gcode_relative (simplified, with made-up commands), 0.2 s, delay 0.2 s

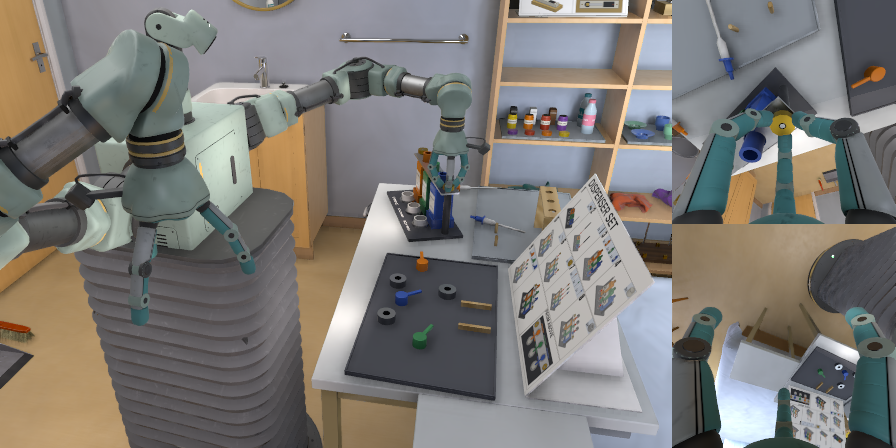R 278 -418 1175, 0 0 -100, 0 100 0, 142, tips 0 -82 147, 71 41 147, -71 41 147. L 511 427 956, 0 0 -100, 18 -98 0, 21, tips 0 18 145, 18 -12 146, -15 -7 145. Base. Camera 634 -894 1537, -27 84 -47, 95 30 -2

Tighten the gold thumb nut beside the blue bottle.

T2 G91 G1 X-0.4 Y0.1 Z-0.2 A0.2 B0.1 C-14.4 S6.4
T2 M100 (middle) -0.2 -1.5 -0.1
